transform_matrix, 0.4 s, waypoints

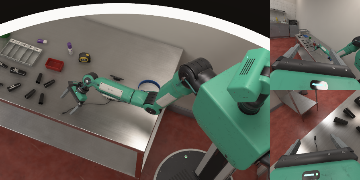R 516 -690 69, 76 -3 -65, -3 -100 1, 110. L 580 35 633, -5 -99 -13, -100 5 3, 110. Camera 733 225 1750, -30 -41 -86, -83 55 3
right matrix: 0.653 -0.025 0.757 0.516 -0.008 -1.000 -0.026 -0.690 0.757 0.011 -0.653 0.069; gripper: 0.110
left matrix: 0.019 -0.999 -0.050 0.580 -0.132 0.047 -0.990 0.035 0.991 0.025 -0.131 0.633; gripper: 0.110

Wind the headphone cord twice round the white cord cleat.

right matrix: 0.651 -0.022 0.758 0.399 -0.008 -1.000 -0.023 -0.665 0.759 0.008 -0.651 0.160
left matrix: 0.017 -0.999 -0.049 0.580 -0.132 0.046 -0.990 0.036 0.991 0.024 -0.131 0.633
